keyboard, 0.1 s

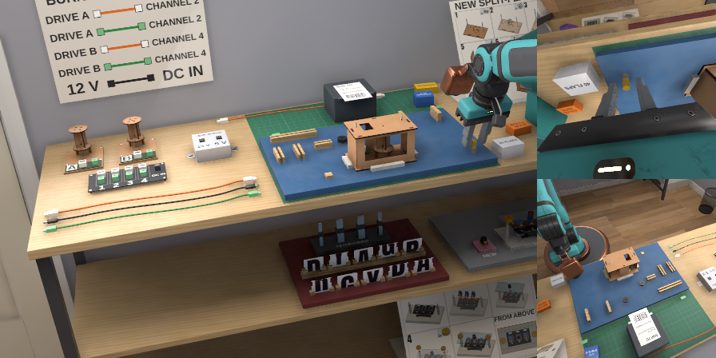R 421 757 1490, -9 95 30, -96 0 -29, 32. Camera 808, -4 48 88, 100 8 0

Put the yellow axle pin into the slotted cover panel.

> x31
